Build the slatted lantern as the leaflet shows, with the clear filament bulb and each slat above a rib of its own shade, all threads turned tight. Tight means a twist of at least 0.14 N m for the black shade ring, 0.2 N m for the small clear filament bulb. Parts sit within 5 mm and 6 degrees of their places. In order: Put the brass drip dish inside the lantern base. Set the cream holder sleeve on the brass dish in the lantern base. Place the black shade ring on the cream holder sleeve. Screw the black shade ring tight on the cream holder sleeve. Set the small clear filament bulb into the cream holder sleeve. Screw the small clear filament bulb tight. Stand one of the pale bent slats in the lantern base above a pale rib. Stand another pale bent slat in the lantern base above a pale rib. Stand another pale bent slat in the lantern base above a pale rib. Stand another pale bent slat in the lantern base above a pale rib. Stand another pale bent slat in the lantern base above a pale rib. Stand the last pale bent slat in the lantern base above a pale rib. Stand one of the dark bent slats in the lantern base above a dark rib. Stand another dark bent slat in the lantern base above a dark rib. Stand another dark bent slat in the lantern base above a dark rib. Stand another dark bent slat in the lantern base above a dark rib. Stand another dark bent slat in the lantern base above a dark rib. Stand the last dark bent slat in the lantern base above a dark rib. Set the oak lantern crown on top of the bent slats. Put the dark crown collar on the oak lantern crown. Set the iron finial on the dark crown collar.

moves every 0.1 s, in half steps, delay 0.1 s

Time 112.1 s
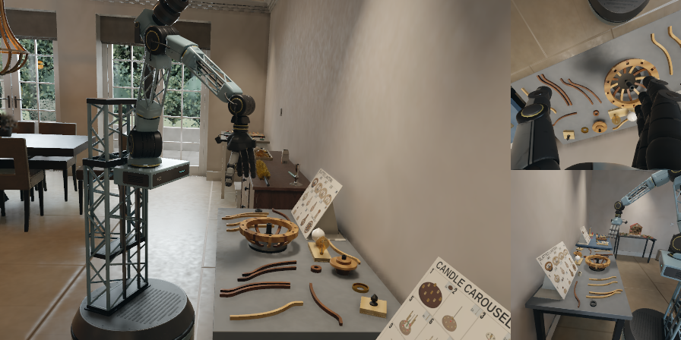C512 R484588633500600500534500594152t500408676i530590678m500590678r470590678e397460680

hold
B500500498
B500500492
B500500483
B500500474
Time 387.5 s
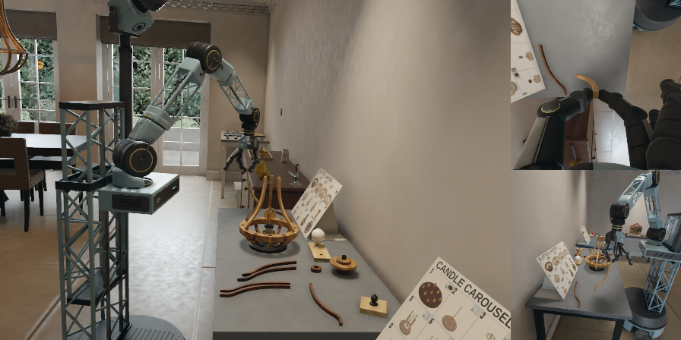C512 R490603760501600501400501504005t500484676i530613666m500513678r470613666e439472675

R455438387498536502500
R458442385498538502500
R462444383498538502500
R466450381498540502500
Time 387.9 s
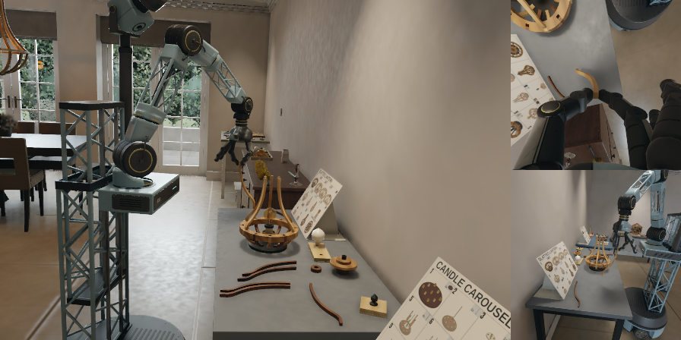C512 R481590737501600501404501529005t500484676i530613666m500513678r470613666e421459658

R474452377500544502500
R484454372500546500500
R492458372498546500500
R504464372498546502500
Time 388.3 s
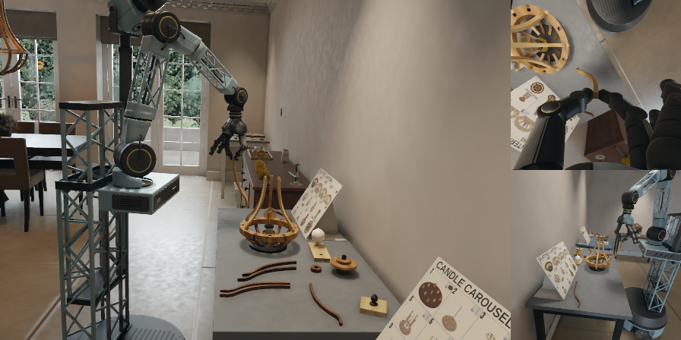C512 R475580711502600502418500557005t500484676i530613666m500513678r470613666e402451641

R520470371498548502500
R536476373498548502500
R550482376498548500500
R568490384498548500500
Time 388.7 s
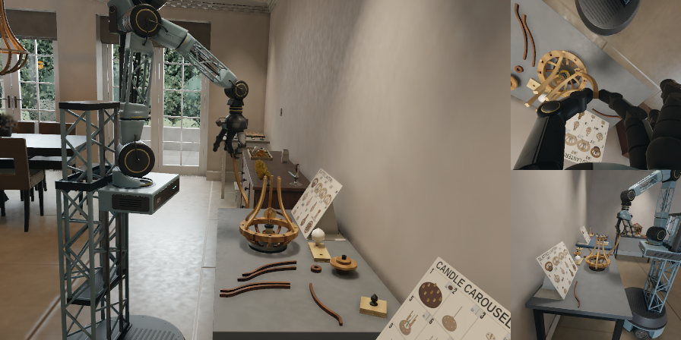C512 R478573685502600502441500581005t500484676i530613666m500513678r470613666e390450631

R581498391498546500500
R595508403498544500500
R604516417498542500500
R612528433498540500500
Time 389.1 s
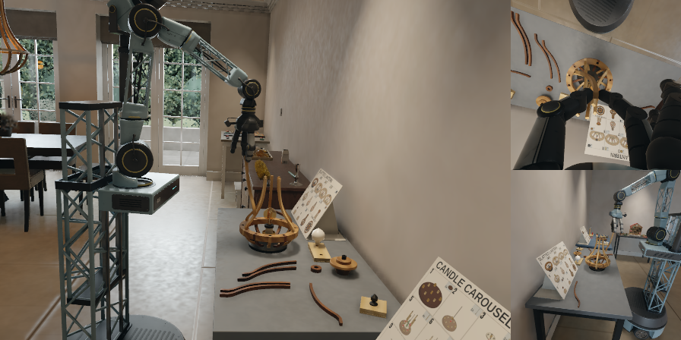C512 R494572662502600501471499596005t500484676i530613666m500513678r470613666e395450631

R611540451498536498500
R587544473498528498500
R558542494498518498500
R532530505498510496500
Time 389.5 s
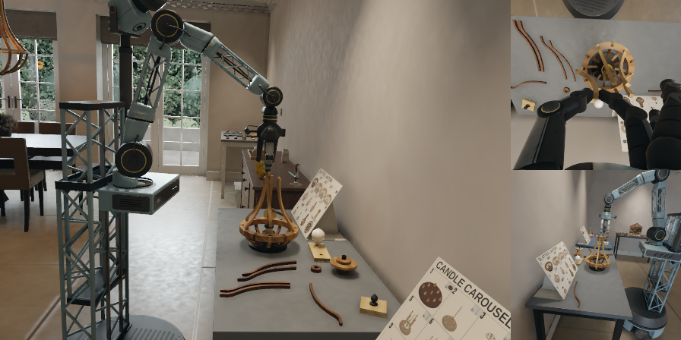C512 R515580652501600500496500600005t500484676i530613666m500513678r470613666e415453634

R514520508
R504510506500500498500
R502506504
R502502502
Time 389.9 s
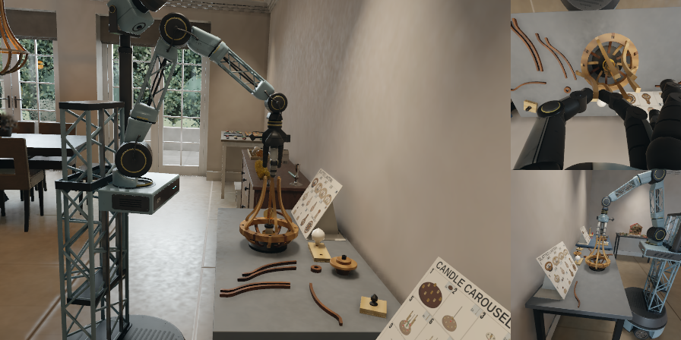C512 R519584653502600499500501600005t500484676i530613666m500513678r470613666e421455636

hold
hold
Rm500496499
Rt500505498i500501500m500494498
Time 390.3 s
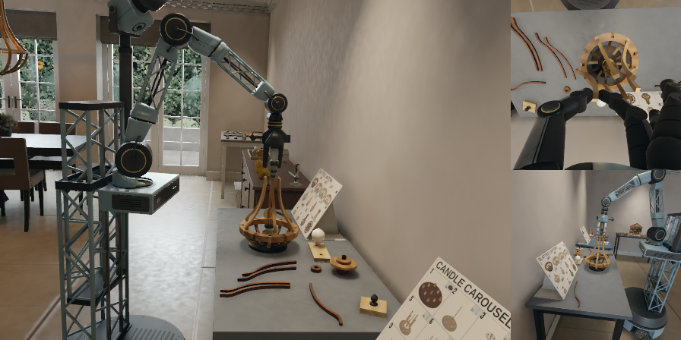C512 R519584653502600499500501600005t500484676i530613666m500513678r470613666e421455636

R500502502500500502500t500508496i500499501m500488495r500498501
R502502506502500506500t500513494i500493504m500481492r500495504
R506506512502500510500t500513494i500492505m500480491r500493504e526508513
R506508516502500514500i500492505r500492505
